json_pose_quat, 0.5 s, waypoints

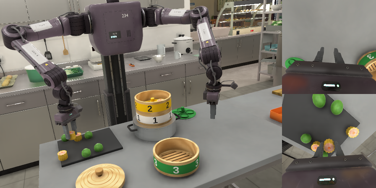R 350 -362 79, 0 0 -100, 64 -77 0, 34. L 566 276 105, 0 0 -100, 71 -71 0, 33. Base. Camera 1375 -390 584, -88 34 -33, 38 92 -8
{"right": {"position": [0.350, -0.362, 0.079], "rotation": [0.001, 0.941, 0.339, 0.002], "gripper": 0.034}, "left": {"position": [0.566, 0.276, 0.105], "rotation": [0.001, -0.924, -0.382, 0.000], "gripper": 0.033}, "base": [0.000, 0.000, 0.000]}

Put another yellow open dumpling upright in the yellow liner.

{"right": {"position": [0.355, -0.209, 0.175], "rotation": [0.000, 0.941, 0.340, 0.000]}, "left": {"position": [0.567, 0.276, 0.105], "rotation": [0.000, -0.924, -0.382, 0.001]}}
